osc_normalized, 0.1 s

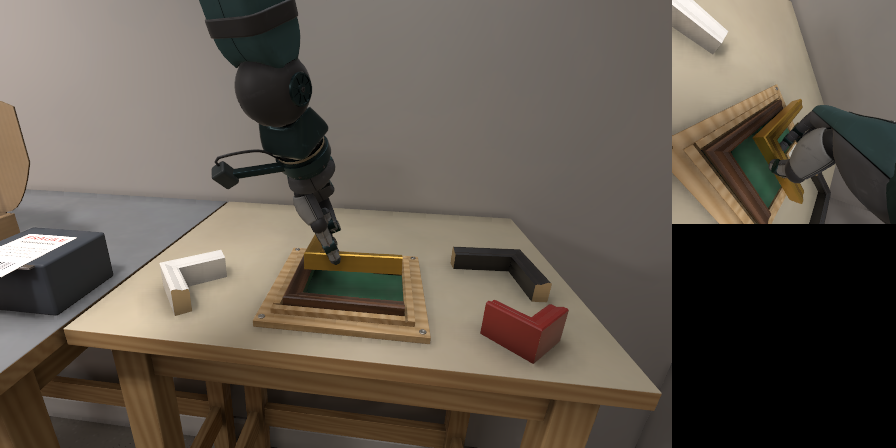R 550 -158 68, -7 -40 -91, 94 28 -19, 7, tips 14 32 124, 15 64 125, 7 45 63. Camera 98 -302 296, 89 28 -36, 31 -95 2

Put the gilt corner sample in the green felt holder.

[-0.023, -0.022, -0.019, 0.002, -0.002, -0.018, 1.00, 0.000, 0.000, 0.000, 0.000, 0.000, 0.000, 0.000, 0.000, 0.000]
